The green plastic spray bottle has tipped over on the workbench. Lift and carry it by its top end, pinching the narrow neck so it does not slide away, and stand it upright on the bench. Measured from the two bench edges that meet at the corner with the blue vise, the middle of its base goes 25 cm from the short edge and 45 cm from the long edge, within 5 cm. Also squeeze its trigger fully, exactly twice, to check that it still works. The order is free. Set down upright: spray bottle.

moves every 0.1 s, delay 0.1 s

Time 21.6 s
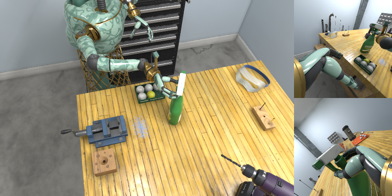C555 R535680389598507479479500402041t510513604i518568605m503566605e442679425 L493691478483561423401489513080t513510603i518411604m503411605e507648559

R498499500
R498499500
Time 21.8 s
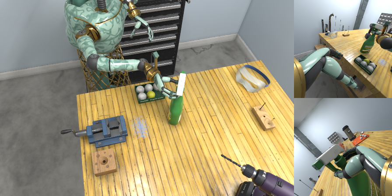C555 R535680389598507479479500402041t510513605i517568605m503566605e442679425 L493691478483561423401489513080t513510603i518411604m503411605e507648559

R499499500
hold
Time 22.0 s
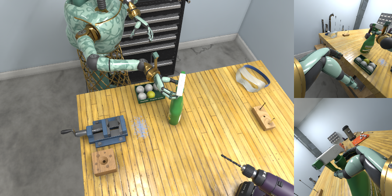C555 R534680389598507479479500402041t511513605i517568605m503566605e442679425 L493691478483561423401489513080t513510603i518411604m503411605e507648559

hold
hold
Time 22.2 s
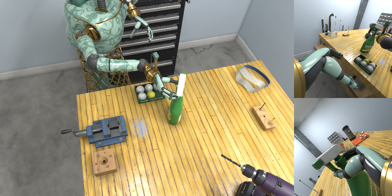C555 R535680388598507479479500402041t511513605i517568605m503566605e442679425 L493691478483561423401489513080t513510603i518411604m503411605e507648559

hold
Rt504518497i500488499m500494499
R499500503t500501500i500499500m500499500
R499500504t500499500i500502500m500501500
R499499504t500498500i500503500m500503500
